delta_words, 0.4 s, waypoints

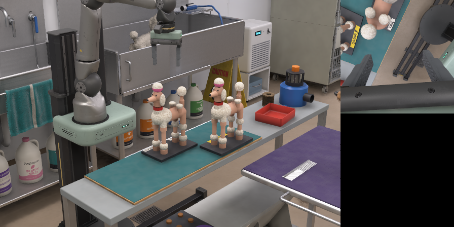R -19 530 1847, 0 100 0, -97 0 25, 80. Base. Camera 867, 0 37 93, 100 1 0

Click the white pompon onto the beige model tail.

done
